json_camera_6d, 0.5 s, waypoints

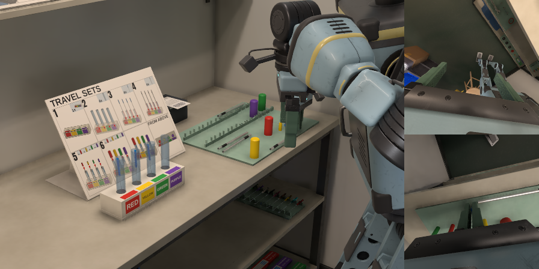R 339 -30 2024, 0 92 39, -59 32 -74, 5. L 165 -12 1102, -1 92 40, 6 -39 92, 110. Base. Camera 807, 1 -92 -40
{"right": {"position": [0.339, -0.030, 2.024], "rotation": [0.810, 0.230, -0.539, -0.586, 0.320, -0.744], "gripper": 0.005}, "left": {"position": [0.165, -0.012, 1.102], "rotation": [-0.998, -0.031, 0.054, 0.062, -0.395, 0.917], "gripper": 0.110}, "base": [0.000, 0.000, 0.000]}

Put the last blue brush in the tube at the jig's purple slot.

{"right": {"position": [0.217, -0.111, 1.956], "rotation": [0.422, 0.404, -0.811, -0.896, 0.053, -0.440], "gripper": 0.000}, "left": {"position": [0.165, -0.012, 1.102], "rotation": [-0.998, -0.031, 0.054, 0.062, -0.395, 0.917], "gripper": 0.110}, "base": [0.000, 0.000, 0.000]}
